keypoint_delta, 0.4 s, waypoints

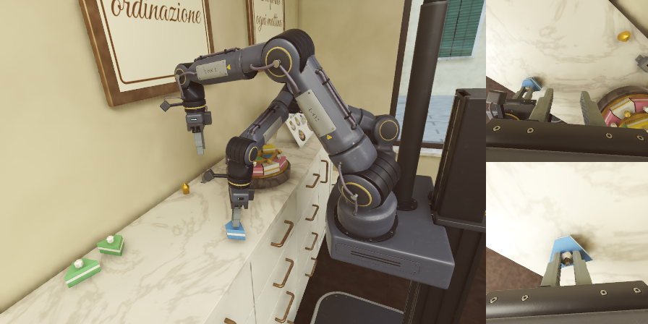R -61 460 656, -17 99 -2, -12 0 99, 18. L -158 266 782, -1 100 0, -6 0 100, 42. Base. Camera 516, -3 38 92, 100 8 0

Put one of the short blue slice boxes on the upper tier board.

R538437618498502513515502504 L410563406445494496446494496 B500500500
